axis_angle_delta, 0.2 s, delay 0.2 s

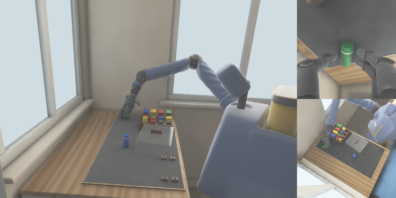R 917 -98 53, 35 6 -93, -18 98 0, 52, tips 0 -38 177, 15 37 178, -15 37 178. Base. Camera -148 1041 672, 57 -77 -30, -79 -61 4

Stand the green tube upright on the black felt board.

position: 0.7 0.0 -1.6; rotation: 0.29 -0.95 0.08 0.1; gripper: 5.2; thumb: 0.0 -0.1 0.0; index: 0.0 0.0 0.0; middle: 0.0 0.1 0.0
base: 0.0 0.0 0.0
